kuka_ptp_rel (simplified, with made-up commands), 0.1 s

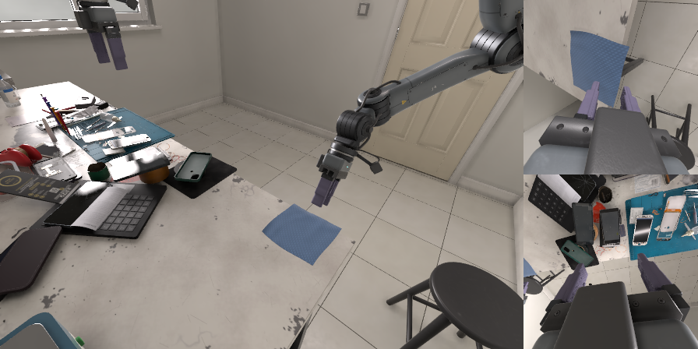R joints 106 71 -123 112 -71 -2 129, 399 -412 1076, 0 0 -100, 0 -100 0, 94. L joints -35 27 -41 107 35 -36 -71, 204 179 800, 50 0 -87, -87 -1 -50, 41. Torso joints 590. Base. Camera 683 355 1227, -63 -51 -59, -64 76 4

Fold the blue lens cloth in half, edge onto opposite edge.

R: PTP_REL {A1 0.02, A2 0.15, A3 -0.03, A4 0.13, A5 -0.07, A6 -0.05, A7 -0.02}
L: PTP_REL {A1 -0.49, A2 -0.71, A3 -1.48, A4 -3.61, A5 2.81, A6 8.50, A7 0.12}
